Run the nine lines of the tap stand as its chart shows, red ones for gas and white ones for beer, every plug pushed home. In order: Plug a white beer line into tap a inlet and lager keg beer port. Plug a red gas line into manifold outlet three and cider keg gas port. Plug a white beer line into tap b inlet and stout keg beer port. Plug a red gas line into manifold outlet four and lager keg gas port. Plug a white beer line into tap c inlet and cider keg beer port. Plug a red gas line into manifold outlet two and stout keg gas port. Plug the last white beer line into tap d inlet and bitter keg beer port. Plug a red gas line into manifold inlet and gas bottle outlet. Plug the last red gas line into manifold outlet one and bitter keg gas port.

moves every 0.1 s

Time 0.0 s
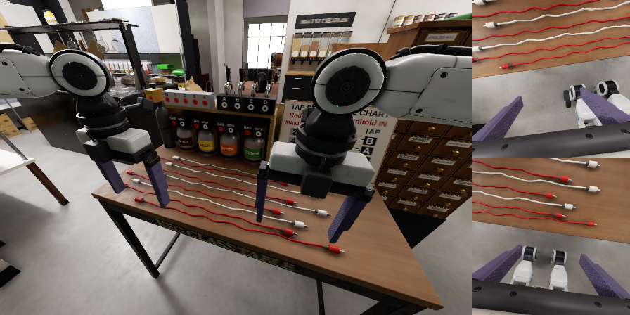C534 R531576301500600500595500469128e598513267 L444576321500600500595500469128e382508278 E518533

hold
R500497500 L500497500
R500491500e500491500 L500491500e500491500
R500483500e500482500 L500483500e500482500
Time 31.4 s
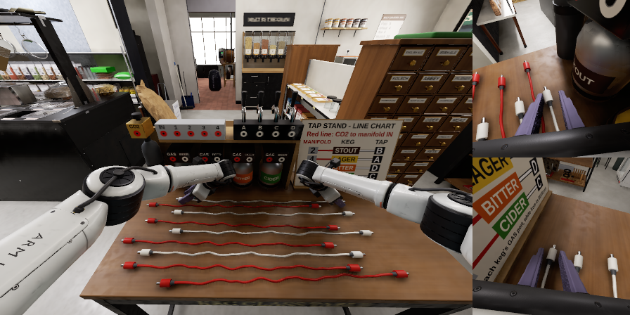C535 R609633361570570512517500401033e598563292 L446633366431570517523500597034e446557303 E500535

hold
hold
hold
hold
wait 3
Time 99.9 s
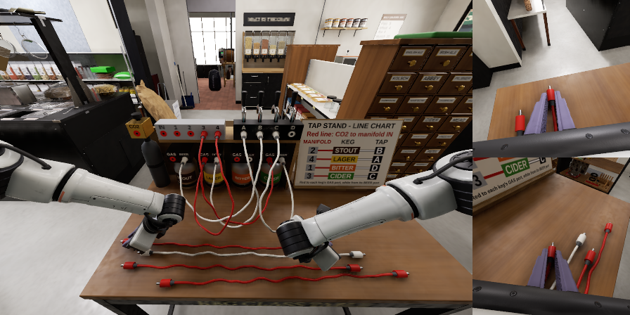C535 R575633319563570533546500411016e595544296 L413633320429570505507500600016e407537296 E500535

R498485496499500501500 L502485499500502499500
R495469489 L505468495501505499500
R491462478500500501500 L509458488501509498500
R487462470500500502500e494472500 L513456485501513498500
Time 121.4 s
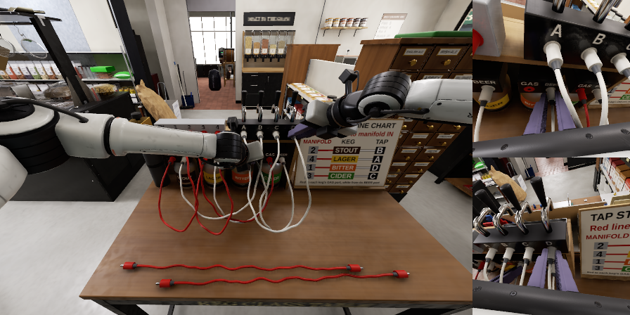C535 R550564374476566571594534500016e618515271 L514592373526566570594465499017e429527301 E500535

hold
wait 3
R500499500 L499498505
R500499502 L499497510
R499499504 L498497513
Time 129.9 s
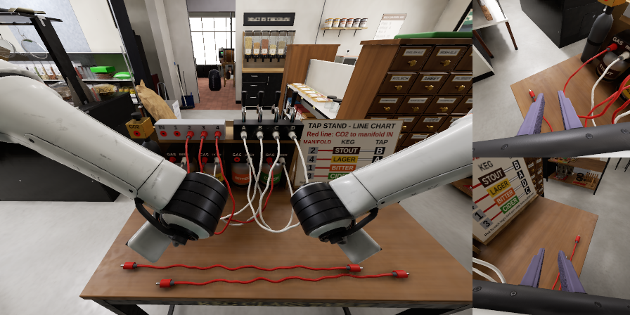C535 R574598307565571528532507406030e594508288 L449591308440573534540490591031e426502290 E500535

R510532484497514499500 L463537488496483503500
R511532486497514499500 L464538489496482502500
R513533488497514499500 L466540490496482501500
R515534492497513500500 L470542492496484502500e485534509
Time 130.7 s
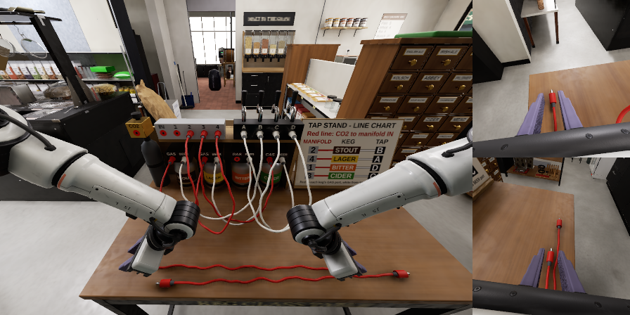C535 R585624300571570501502500400030e594528295 L426624302429571500501500600031e417526298 E500535

R502506500 L497509500
hold
R500500500
hold
R501503501 L499505500500501500500
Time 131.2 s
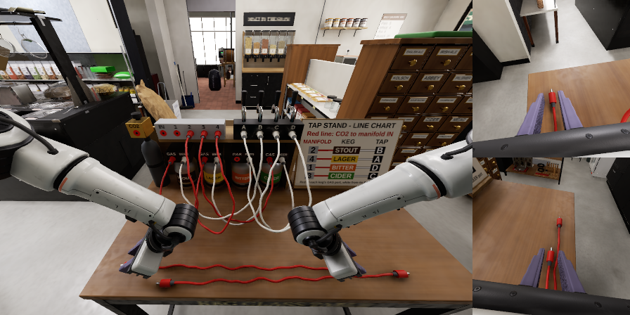C535 R585625300571571501501500400030e595529295 L425625302430571501501500600031e417528298 E500535

R503509503500499500500 L495514500500503501500
R504513503e503512501 L494518500500504501500e498517502
R502513502e505515500 L497517500e493520501
R501509503e503512500 L499512500e495514500
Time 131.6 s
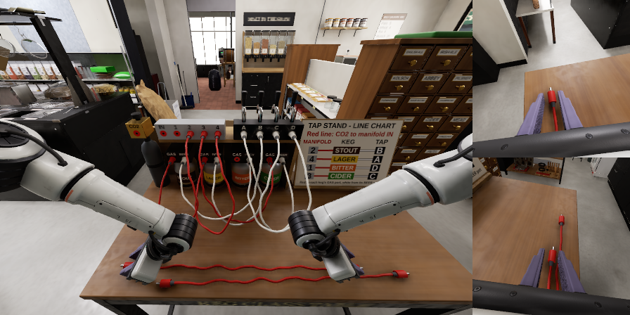C535 R586630301571571502502500400030e596533295 L424632302429570504505500600031e416534299 E500535

R500504508 L500505500
R500503509
R499507505
R500508501
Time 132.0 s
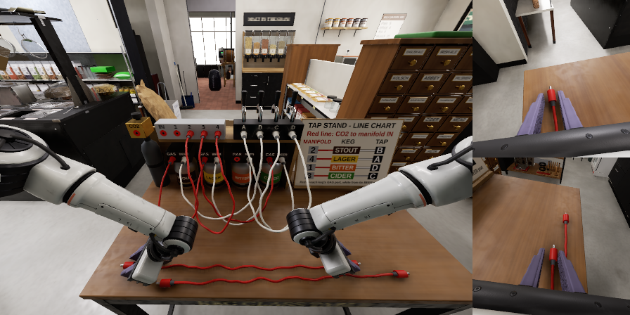C535 R586632304571571502502500400030e595535296 L424633302429570504505500600030e416535299 E500535

R500504500
R500502500500500500470 L500501500500500499470
hold
hold
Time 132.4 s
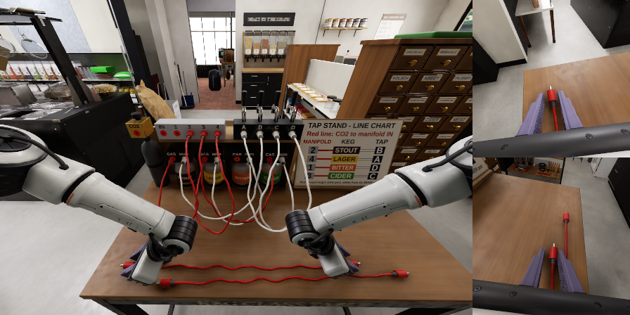C535 R586633304571570501502500400018e594536296 L424633302429571504505500600026e415535299 E500535

hold
hold
hold
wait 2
R496485498501498501500 L500487501500501500500
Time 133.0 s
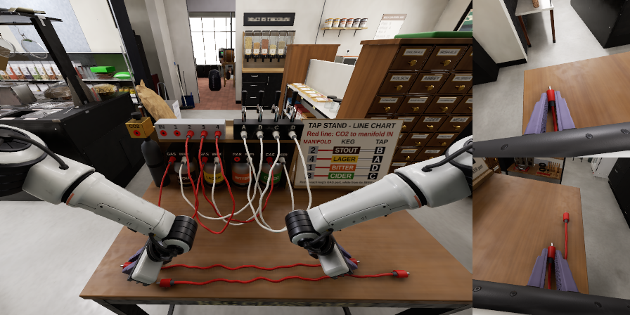C535 R586632304571570502502500400016e594536296 L424632302429571504505500600016e415535299 E500535

R490468496502496501500 L500473500500502500500
R481458492504494500500 L500462498500505499500
R473457489505492499500 L499458498500509498500
R468458492506489499500 L498456500500511498500
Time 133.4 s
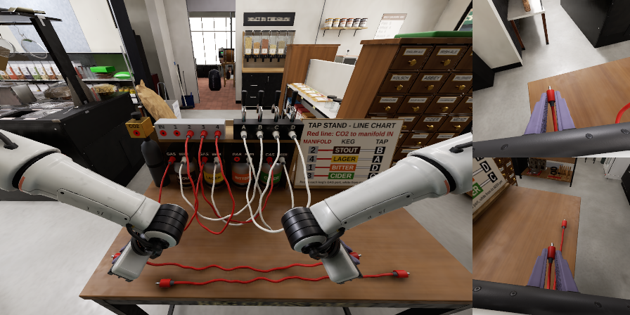C535 R577615301570570515514507401016e593526295 L423616302432573512516499599016e410524295 E500535

R465459496506488500500e473472503 L497456503500511498500
R463459500507487501500e465461499 L497457507500512498500
R462460504507487501500e461453493 L497458511500513499500
R461461506507487501500e464455488 L495459515501514499500
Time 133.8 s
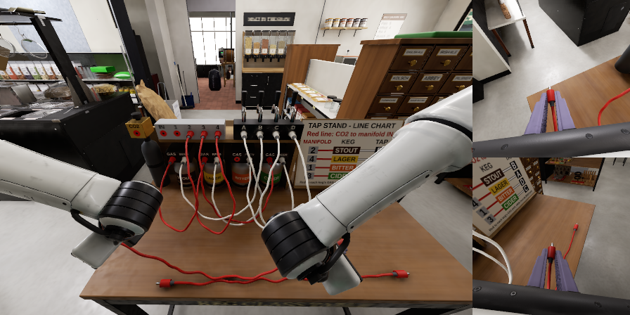C535 R561597301564568536533518407016e579510294 L422597305438574524535498594016e400511284 E500535

R461461507507486502500e470457482 L495460519501515498500
R460461509507486503500e476460478 L495461520501515498500
R459462510507486503500e484468479 L495462521502515499500
R458464513507485504500e491478483 L495465521502515499500
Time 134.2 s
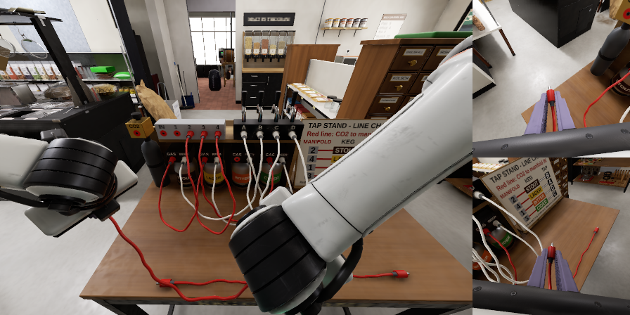C535 R543580305551566555551529419016e568493286 L420580314448576539555495583016e388505269 E500535

R457466515507484505500 L495467521502515498500
R455468517507484505500 L494469521503515498500
R453471519507484506500 L493471521504514498500
R451475522507484507500 L493474521504514498500
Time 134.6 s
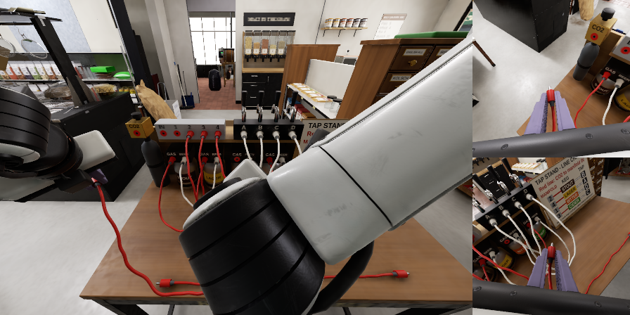C535 R523567313530563572565541436016e566488281 L417567323461575553572489569016e378509256 E500535

R451480524506484507500 L493477520504515498500
R450485526506484507500e496501501 L493480519504515498500
R449489528505484508500e498508508 L493481519504514498500
R449492529505484508500e500514514 L493483520504514497500
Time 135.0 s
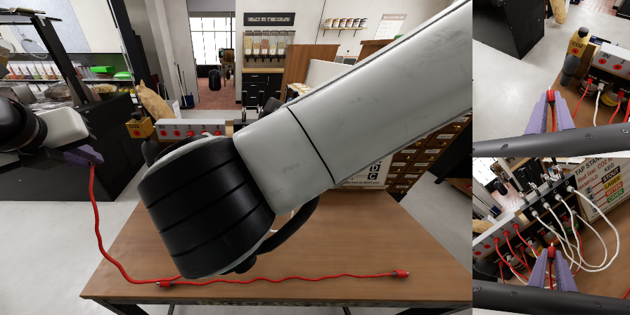C535 R501560325506559581573553456016e565489283 L414558332476573564585483551016e370518246 E500535

R450494530504484509500e500515514 L493485521504514497500
R450495530504484509500e500514512 L493488521504514497500
R450495530503484509500 L494490521504514496500
R450496529502485509500 L496493522504514496500
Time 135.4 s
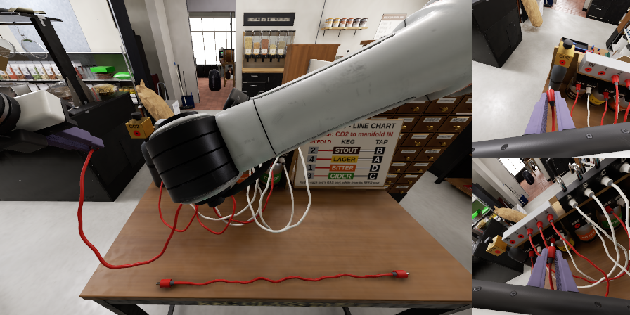C535 R479558338480554582573564476016e563496288 L412553341495571571592476530016e367526240 E500535

R450497529502485508500 L496495523503514496500
R451498529502485508500 L497499525502515496500
R451499529501486508500 L498502527502515495500
R453502531501487508500 L500507531502514496500
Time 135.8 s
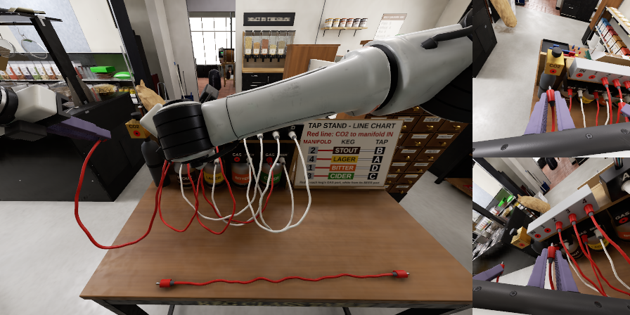C535 R457556350458549576569572492016e559505294 L411553352516568572595469509016e366529240 E500535

R455505532500489507500e483523510 L502512534502512496500
R460511533500492505500e477523508 L505518533501507498500
R465515533500494504500e474525507 L507522529501503499500
R474516528 L508520522
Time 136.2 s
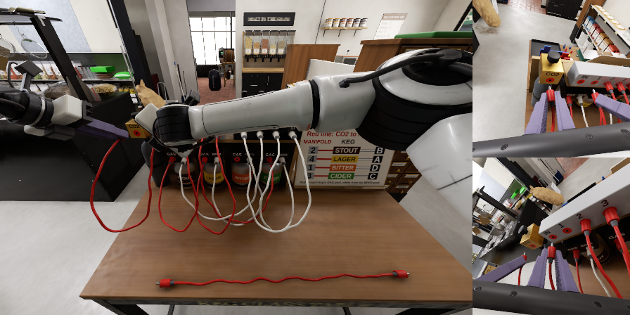C535 R441561364447546571565576500016e549515297 L413561366525567570594466499016e368526248 E500535

R483514521 L506515516
R492509511 L504508508
hold
hold
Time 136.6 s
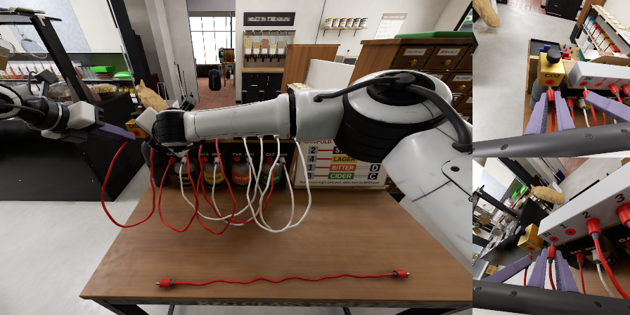C535 R437564368446545571564577500016e544519298 L414564369525566571594466499016e370525252 E500535

hold
hold
hold
R500500501
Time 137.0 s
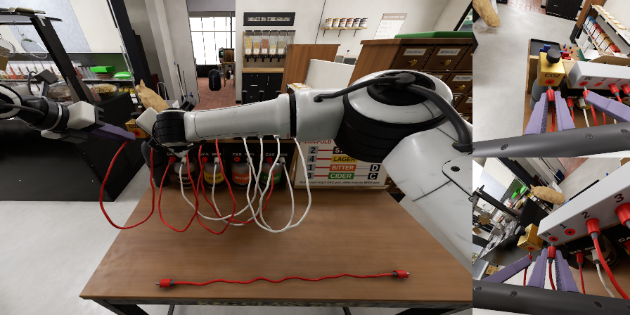C535 R437564368446545571564577500016e544519298 L414564369525566571594466499016e370525252 E500535

hold
R500501500
hold
hold
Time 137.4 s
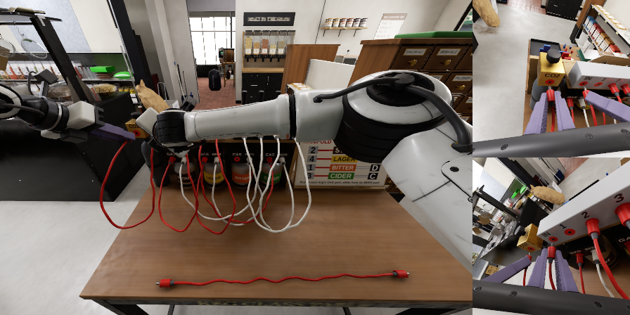C535 R437564369446545571564577500016e544519298 L414564369525566571594466499016e370525252 E500535

hold
hold
hold
hold
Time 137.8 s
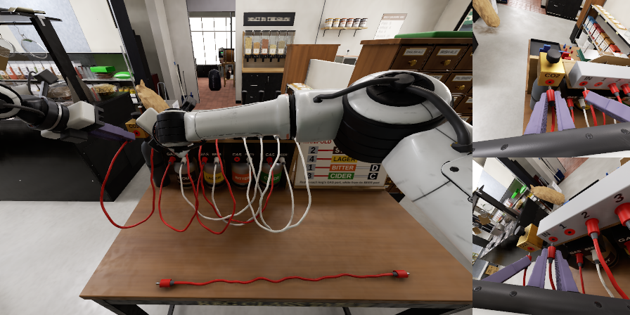C535 R437564369446545571564577500016e544519298 L414564369525566571594466499016e370525252 E500535

hold
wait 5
R500500505 L500500505
R500500509500501500500 L500500511
R501500511 L500500513
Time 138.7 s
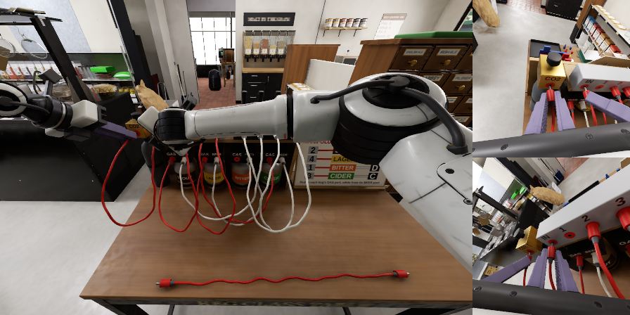C535 R437564371447546571564577499016e543520298 L414564372525567570594466499016e371525254 E500535

R501500511 L500499511
R500499509 L498499509
R500499509 L499499509
R500499507 L499499507501500500500
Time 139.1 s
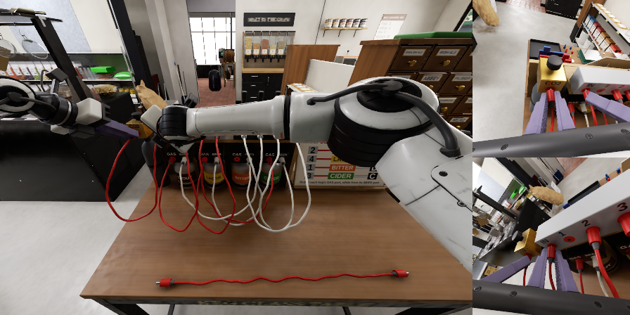C535 R438564374447546571565576499016e542521299 L414564375525567570594466499016e372524257 E500535

hold
R500499506
hold
hold
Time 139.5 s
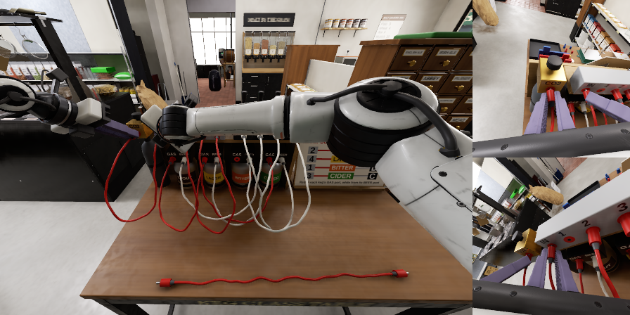C535 R438564374447546571565576499016e542521299 L414564375525567569594466499016e372524258 E500535

hold
R501498510 L499499509
R501498513 L499498512
R501498514 L498499514
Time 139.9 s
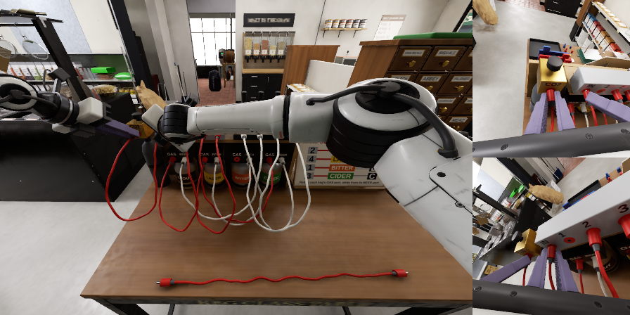C535 R438564375446547570565576498016e542521299 L414564376526568569594466499016e373523259 E500535

R500498515 L498499514
R501498513 L499498512
R502499511 L499498511
R501499505 L499499505
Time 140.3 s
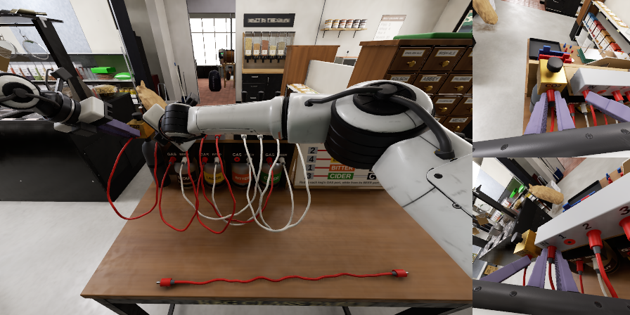C535 R438564376446547570565576499016e542522299 L414564376526568568594466499016e374523260 E500535

R501499500502501501500 L500500500
R501499499 L500500499
R500499499 L499500499
R500499499
hold
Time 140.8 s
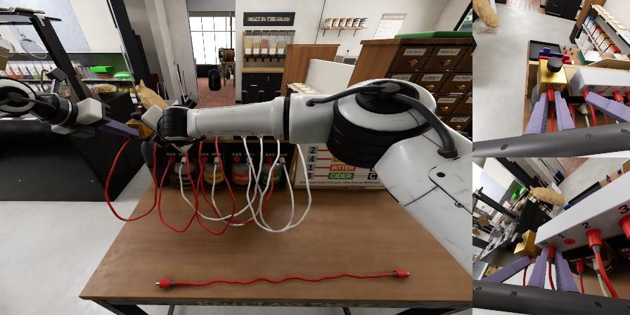C535 R437564374446545571564577499016e542521298 L414564375525567570594466499016e372524257 E500535

hold
hold
R500499499500500500511 L500500499500500500511
hold
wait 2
